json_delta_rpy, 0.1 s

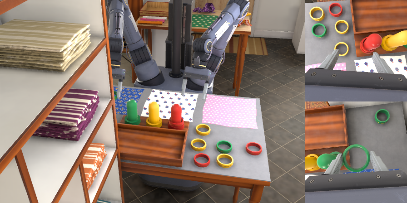R 529 -227 159, 50 -1 -87, -2 -100 0, 67. L 482 149 168, 49 -9 -87, -19 -98 0, 84. Base. Camera 1716 233 940, -82 -18 -55, -20 98 -2

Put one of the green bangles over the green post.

{"right": {"position": {"x": -0.6, "y": 16.6, "z": 4.4}, "rotation": {"roll": 0.0, "pitch": 0.0, "yaw": 0.7}, "grip": 0.52}, "left": {"position": {"x": -1.2, "y": 16.9, "z": -5.1}, "rotation": {"roll": -0.1, "pitch": 0.0, "yaw": 0.7}}}
